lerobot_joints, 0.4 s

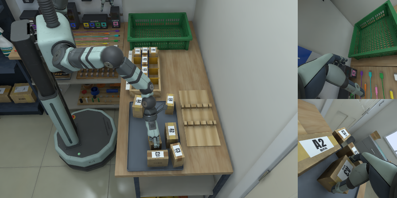R joints 128 39 -11 91 43 -4 46, 390 -595 80, 0 1 -100, -16 -99 -1, 78, tips 12 -6 104, 20 87 105, 5 82 105, -8 34 53. L joints 161 -12 -49 133 -29 -2 1, 399 389 282, 1 0 -100, -88 -47 -1, 81, tips 13 10 103, 18 -89 104, 3 -89 105, -11 -90 102. Torso joints 743. Base. Camera 165 -1147 1098, 21 61 -77, 94 -33 0
{"right_j1.pos": 127.6, "right_j2.pos": 38.9, "right_j3.pos": -11.4, "right_j4.pos": 90.7, "right_j5.pos": 42.9, "right_j6.pos": -3.5, "right_j7.pos": 45.8, "right_grip.pos": 97, "right_thumb_x.pos": 12.5, "right_thumb_y.pos": -6.3, "right_thumb_z.pos": 104.1, "right_index_x.pos": 20.2, "right_index_y.pos": 87.4, "right_index_z.pos": 104.9, "right_middle_x.pos": 5.4, "right_middle_y.pos": 82.2, "right_middle_z.pos": 105.2, "right_ring_x.pos": -8.4, "right_ring_y.pos": 33.8, "right_ring_z.pos": 53.1, "left_j1.pos": 161.1, "left_j2.pos": -12.0, "left_j3.pos": -49.4, "left_j4.pos": 133.3, "left_j5.pos": -28.8, "left_j6.pos": -1.6, "left_j7.pos": 0.7, "left_grip.pos": 100, "left_thumb_x.pos": 12.6, "left_thumb_y.pos": 10.3, "left_thumb_z.pos": 103.3, "left_index_x.pos": 17.7, "left_index_y.pos": -89.0, "left_index_z.pos": 104.3, "left_middle_x.pos": 3.4, "left_middle_y.pos": -89.5, "left_middle_z.pos": 105.3, "left_ring_x.pos": -10.6, "left_ring_y.pos": -90.1, "left_ring_z.pos": 102.1, "t1.pos": 743.1, "forward.pos": 0.0, "left.pos": 0.0, "turn_left.pos": 0.0}

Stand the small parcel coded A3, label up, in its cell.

{"right_j1.pos": 139.8, "right_j2.pos": 36.8, "right_j3.pos": -14.6, "right_j4.pos": 94.7, "right_j5.pos": 47.2, "right_j6.pos": -7.3, "right_j7.pos": 40.9, "right_grip.pos": 79, "right_thumb_x.pos": 12.5, "right_thumb_y.pos": 7.0, "right_thumb_z.pos": 105.9, "right_index_x.pos": 19.2, "right_index_y.pos": 80.4, "right_index_z.pos": 106.9, "right_middle_x.pos": 5.3, "right_middle_y.pos": 75.9, "right_middle_z.pos": 105.2, "right_ring_x.pos": -8.4, "right_ring_y.pos": 33.8, "right_ring_z.pos": 49.9, "left_j1.pos": 161.1, "left_j2.pos": -11.8, "left_j3.pos": -49.5, "left_j4.pos": 133.4, "left_j5.pos": -28.8, "left_j6.pos": -1.5, "left_j7.pos": 0.5, "left_grip.pos": 100, "left_thumb_x.pos": 12.6, "left_thumb_y.pos": 10.3, "left_thumb_z.pos": 103.3, "left_index_x.pos": 17.7, "left_index_y.pos": -89.0, "left_index_z.pos": 104.3, "left_middle_x.pos": 3.4, "left_middle_y.pos": -89.5, "left_middle_z.pos": 105.3, "left_ring_x.pos": -10.6, "left_ring_y.pos": -90.1, "left_ring_z.pos": 102.1, "t1.pos": 743.6, "forward.pos": 0.0, "left.pos": -0.2, "turn_left.pos": 0.0}
